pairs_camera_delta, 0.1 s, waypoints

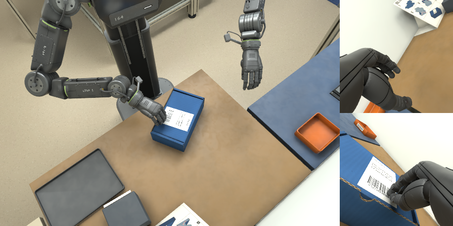R -28 20 964, 41 60 69, 76 19 -62, 0, tips 12 41 102, 19 45 106, 3 42 105, -10 42 102, -23 44 92. L 271 -112 909, 6 72 69, 3 -69 72, 45, tips 12 -10 105, 18 -68 106, 3 -68 106, -11 -69 102, -23 -70 92. Base. Camera 938, -6 -47 -88

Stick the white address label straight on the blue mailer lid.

R: position x=-2 y=-12 z=-23 rotation rx=+0.2 ry=+0.0 rz=+0.7 grip=+1 thumb thumb_x=+1 thumb_y=+9 thumb_z=-4 index index_x=-2 index_y=-7 index_z=-3 middle middle_x=+0 middle_y=-3 middle_z=-1 ring ring_x=+0 ring_y=+0 ring_z=+0 little little_x=+0 little_y=-1 little_z=+0 | L: position x=+0 y=-1 z=-1 rotation rx=-0.1 ry=+0.0 rz=+0.2 grip=+1 thumb thumb_x=+0 thumb_y=+0 thumb_z=+0 index index_x=+1 index_y=+0 index_z=+0 middle middle_x=+0 middle_y=+1 middle_z=+0 ring ring_x=+0 ring_y=+0 ring_z=+0 little little_x=+0 little_y=+0 little_z=+0 | base forward=+0 left=+0 turn_left=+0.0
